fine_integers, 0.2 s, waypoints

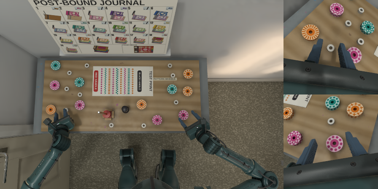R 436 -192 92, 63 36 -69, 49 -87 -1, 67. L 461 457 93, 65 30 -69, 43 -91 0, 37. Base. Camera 411 47 1185, 13 -1 -99, -1 -100 1
43589,-19174,9184,-26308,-6770,-11170,6673,46127,45735,9310,-26805,-6008,-11408,3683,0,0,0

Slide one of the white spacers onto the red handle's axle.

44650,-18869,4773,-26342,-6713,-11179,6673,48081,45507,4742,-27364,-4743,-11651,3683,63,0,1
